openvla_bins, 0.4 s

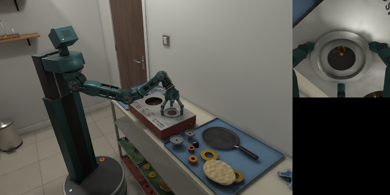R 170 87 1299, 6 89 45, -83 -20 52, 122, tips 0 -69 153, 61 35 153, -60 34 153. Base. Camera 789, -7 -89 -46

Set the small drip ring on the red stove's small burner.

128 131 130 128 128 128 187 128 116 128 141 140 128 115 140 128 128 128 128
